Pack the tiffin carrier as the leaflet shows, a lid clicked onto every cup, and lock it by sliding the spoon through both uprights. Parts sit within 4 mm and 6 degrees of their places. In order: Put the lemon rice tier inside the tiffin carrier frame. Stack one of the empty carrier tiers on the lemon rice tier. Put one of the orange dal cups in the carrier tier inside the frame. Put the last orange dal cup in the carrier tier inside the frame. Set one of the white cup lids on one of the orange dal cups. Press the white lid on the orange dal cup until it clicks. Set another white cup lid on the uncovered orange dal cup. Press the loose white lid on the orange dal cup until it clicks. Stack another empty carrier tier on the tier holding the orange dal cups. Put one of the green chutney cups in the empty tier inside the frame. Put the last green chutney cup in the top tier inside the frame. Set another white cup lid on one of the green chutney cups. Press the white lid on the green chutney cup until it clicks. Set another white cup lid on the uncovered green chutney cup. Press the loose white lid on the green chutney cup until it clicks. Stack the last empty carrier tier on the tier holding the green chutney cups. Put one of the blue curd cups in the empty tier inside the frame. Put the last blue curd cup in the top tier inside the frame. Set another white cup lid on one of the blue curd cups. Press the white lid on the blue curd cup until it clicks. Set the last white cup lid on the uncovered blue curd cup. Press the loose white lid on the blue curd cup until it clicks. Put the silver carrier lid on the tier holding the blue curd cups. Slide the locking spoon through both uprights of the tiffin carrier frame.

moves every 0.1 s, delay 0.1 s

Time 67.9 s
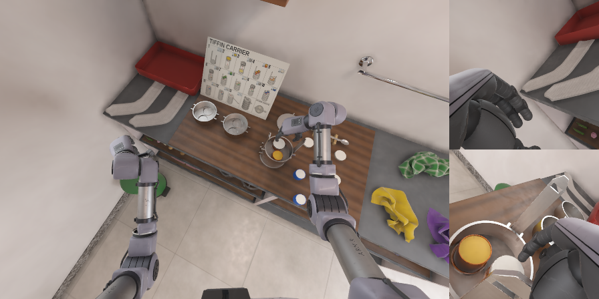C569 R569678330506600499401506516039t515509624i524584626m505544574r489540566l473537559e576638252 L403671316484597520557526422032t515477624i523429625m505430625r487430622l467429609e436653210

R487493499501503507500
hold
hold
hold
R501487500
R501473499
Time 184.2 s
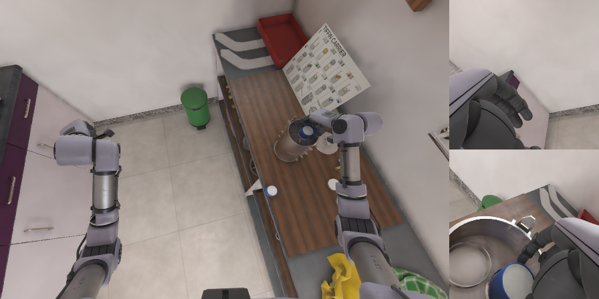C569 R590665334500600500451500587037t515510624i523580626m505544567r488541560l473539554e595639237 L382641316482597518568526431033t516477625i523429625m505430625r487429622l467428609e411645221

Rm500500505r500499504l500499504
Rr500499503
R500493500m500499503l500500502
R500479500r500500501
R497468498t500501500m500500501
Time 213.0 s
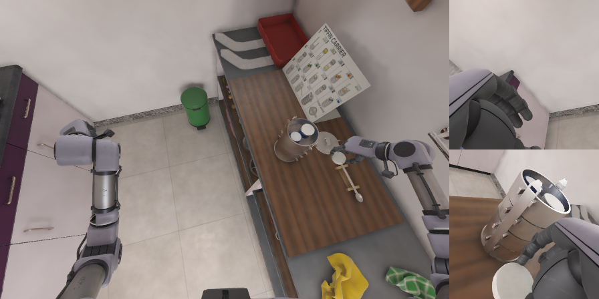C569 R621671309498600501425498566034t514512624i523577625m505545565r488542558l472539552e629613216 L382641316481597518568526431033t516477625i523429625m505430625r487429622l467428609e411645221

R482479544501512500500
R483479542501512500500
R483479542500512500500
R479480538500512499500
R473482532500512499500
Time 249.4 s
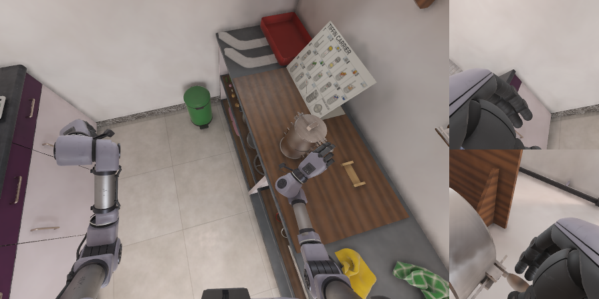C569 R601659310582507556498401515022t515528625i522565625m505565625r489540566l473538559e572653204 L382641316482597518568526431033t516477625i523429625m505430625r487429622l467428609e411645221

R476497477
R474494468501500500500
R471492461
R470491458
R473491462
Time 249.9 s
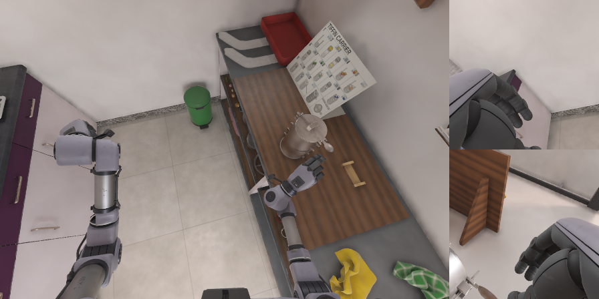C569 R587657296582508556499401514022t515528625i522565625m505565625r489540566l473538559e562652189 L382641316482597518568526431033t516477625i523429625m505430625r487429622l467428609e411645221

R479493471
R487496483
R495498493
hold
hold
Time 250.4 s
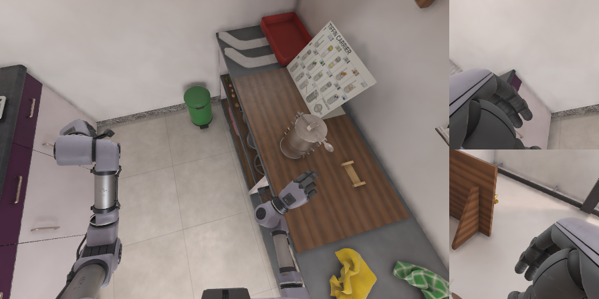C569 R577654282582507556499401514022t515528625i522565625m505565625r489540566l473538559e553649176 L382641316482597518568526431033t516477625i523429625m505430625r487429622l467428609e411645221

hold
hold
hold
hold
hold
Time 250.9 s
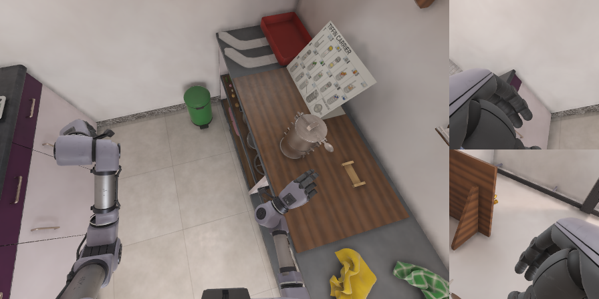C569 R577654282582507556499401514022t515528625i522565625m505565625r489540566l473538559e553649176 L382641316482597518568526431033t516477625i523429625m505430625r487429622l467428609e411645221

hold
hold
hold
hold
hold
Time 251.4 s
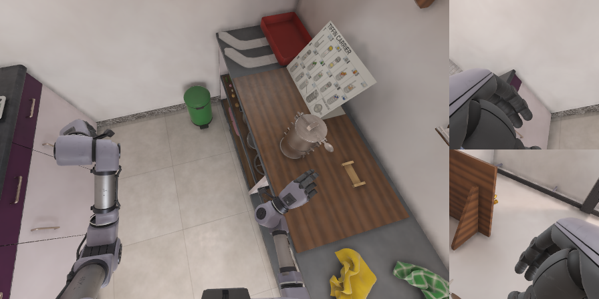C569 R577654282582507556499401514022t515528625i522565625m505565625r489540566l473538559e554649176 L382641316482597518568526431033t516477625i523429625m505430625r487429622l467428609e411645221

done
